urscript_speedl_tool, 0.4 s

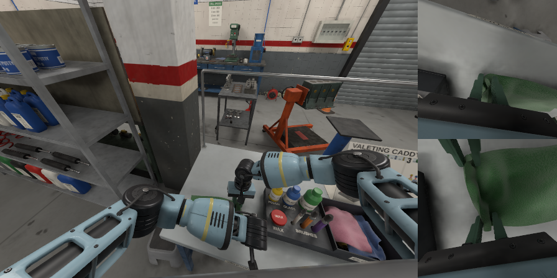R 133 640 326, -6 99 -15, -100 -5 5, 22. L 133 639 207, 4 95 30, -97 -3 22, 18. Base. Camera 1455, 0 61 79, 100 0 0

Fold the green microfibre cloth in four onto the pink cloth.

speedl(in_tool([0.002, 0.015, 0.001, -0.02, -0.01, -0.01]), a=5) # right
rq_move(232) # right
speedl(in_tool([0.000, 0.013, 0.000, -0.03, 0.00, 0.01]), a=5) # left
rq_move(233) # left
set_base([0.000, 0.000, 0.000])
